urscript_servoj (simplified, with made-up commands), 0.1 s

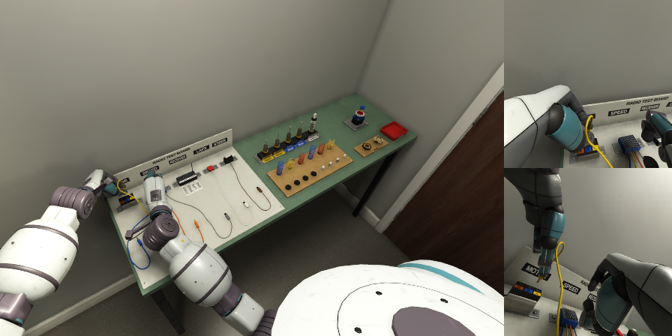R joints 45 -21 -18 88 -68 -50 49, 870 55 915, 65 -23 -72, 68 -25 69, 9, tips 24 38 134, 26 79 135, 9 54 93. L joints 96 44 -79 82 67 -37 57, 922 166 922, 8 -51 -86, -100 -8 -4, 0, tips 20 -46 153, 26 -70 155, 9 -56 78. Torso joints 455. Base. Camera 180 145 1769, 52 -39 -76, -55 -83 5
right: servoj([0.7878, -0.3628, -0.3213, 1.5439, -1.1820, -0.8799, 0.8631])
right: rq_move(236)
right: set_thumb([0.024, 0.038, 0.134])
right: set_index([0.026, 0.079, 0.135])
right: set_middle([0.009, 0.054, 0.093])
left: servoj([1.6834, 0.7745, -1.3844, 1.4273, 1.1609, -0.6543, 0.9933])
left: rq_move(255)
left: set_thumb([0.020, -0.046, 0.153])
left: set_index([0.026, -0.070, 0.155])
left: set_middle([0.009, -0.056, 0.078])
set_torso([0.455])
set_base([0.000, 0.000, 0.0000])

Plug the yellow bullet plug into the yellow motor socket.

right: servoj([0.8064, -0.3597, -0.3783, 1.5064, -1.2727, -0.9984, 0.9606])
right: set_thumb([0.024, 0.037, 0.133])
right: set_index([0.026, 0.080, 0.136])
right: set_middle([0.009, 0.054, 0.092])
left: servoj([1.6850, 0.7748, -1.3838, 1.4290, 1.1590, -0.6557, 0.9955])
left: set_thumb([0.023, -0.059, 0.148])
left: set_index([0.027, -0.054, 0.149])
set_base([0.000, 0.000, -0.0001])
